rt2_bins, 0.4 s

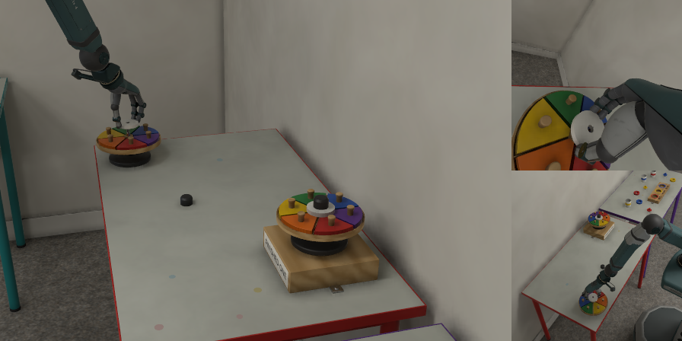R 459 399 121, 0 -2 -100, 72 70 -1, 51, tips 15 13 124, 24 79 125, 7 79 125. Base. Camera 470 -1396 761, 18 89 -41, 98 -19 0

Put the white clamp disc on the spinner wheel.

0 128 128 112 128 128 128 160 128 128 128 128 128 128 128 128 128 128 128 128
